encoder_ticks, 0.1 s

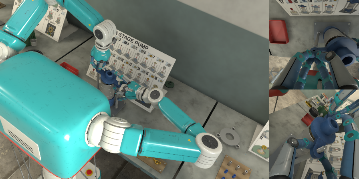R joints 54 75 -60 134 141 -23 25, 326 -86 166, -2 96 -28, 100 2 -1, 2, tips 0 -8 115, 76 0 122, 0 7 114, -82 0 118. L joints 127 33 -88 105 -57 82 47, 327 18 217, 2 13 -99, 71 -70 -8, 1, tips 0 7 123, 5 0 123, 0 -7 123, -6 0 124. Torso joints 365. Base. Camera -333 -505 1004, 61 30 -74, 56 -82 13
2661,2907,1368,3574,3647,1784,2329,2,0,-8,115,76,0,122,0,7,114,-82,0,118,3488,2422,1046,3248,1396,2983,2586,1,0,7,123,5,0,123,0,-7,123,-6,0,124,365,0,0,2048

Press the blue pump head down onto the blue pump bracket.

2663,2913,1384,3576,3660,1783,2330,0,0,0,107,75,0,122,0,-2,106,-77,0,121,3472,2422,1032,3268,1382,2965,2594,0,0,-20,102,-31,0,89,0,29,90,30,0,90,365,0,0,2048
